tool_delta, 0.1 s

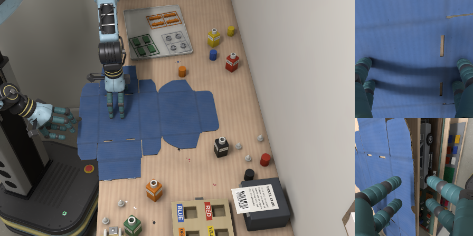R -355 1049 836, 66 75 5, -74 67 -5, 34, tips 19 -24 131, 19 25 131, -19 25 131, -19 -25 131. L -203 1067 975, 1 100 0, 1 0 100, 112, tips 19 66 131, 19 -65 131, -19 -67 131, -19 67 131. Base. Camera 1903, 0 77 64, 100 0 0

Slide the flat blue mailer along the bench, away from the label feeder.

R500500500500500500501t500498501i500501501m500501501r500499501 L513502502500501501500t500499500i500502501m500502501r500497501 B500500500
